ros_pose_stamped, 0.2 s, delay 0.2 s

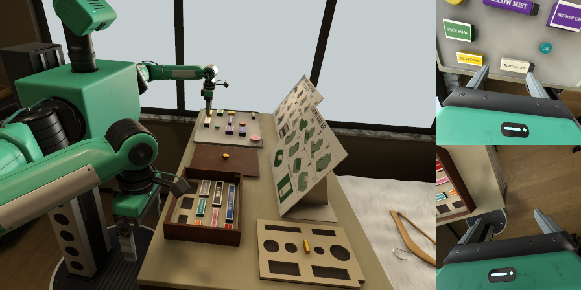R 404 -389 1034, 1 0 -100, 0 -100 0, 110. L 322 625 904, 1 0 -100, 11 -99 0, 82. Base. Camera 608 -749 1469, -14 86 -49, 98 19 4
right_pose: {position: {x: 0.4037, y: -0.3889, z: 1.0344}, orientation: {x: -1.000, y: 0.000, z: -0.004, w: 0.002}}
right_gripper: {position: 0.1100}
left_pose: {position: {x: 0.3217, y: 0.6252, z: 0.9040}, orientation: {x: 0.999, y: 0.055, z: 0.002, w: 0.002}}
left_gripper: {position: 0.0816}
base: {forward: 0.0000, left: 0.0000, turn_left: 0.000}

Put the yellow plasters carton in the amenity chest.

right_pose: {position: {x: 0.4037, y: -0.3887, z: 1.0345}, orientation: {x: -1.000, y: 0.000, z: -0.004, w: 0.002}}
left_pose: {position: {x: 0.3072, y: 0.7117, z: 0.8938}, orientation: {x: 0.998, y: 0.055, z: 0.002, w: -0.002}}
left_gripper: {position: 0.0812}
